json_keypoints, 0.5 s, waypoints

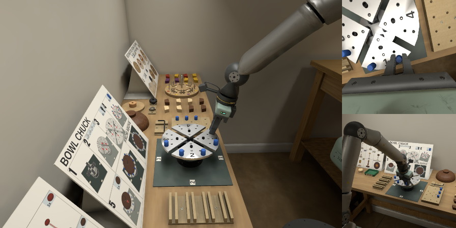R 570 -119 107, 26 -5 -96, -21 -98 -1, 15. Base. Camera 715 541 556, 1 -87 -50, -100 0 -2
{"arm": {"points": [538.3, -113.7, 223.0, 573.3, -102.3, 107.5, 566.1, -136.3, 107.2]}, "base": [0.0, 0.0, 0.000]}

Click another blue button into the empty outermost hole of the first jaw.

{"arm": {"points": [538.4, -113.7, 224.0, 575.0, -94.7, 108.5, 564.5, -143.9, 108.1]}, "base": [0.1, 0.1, 0.000]}
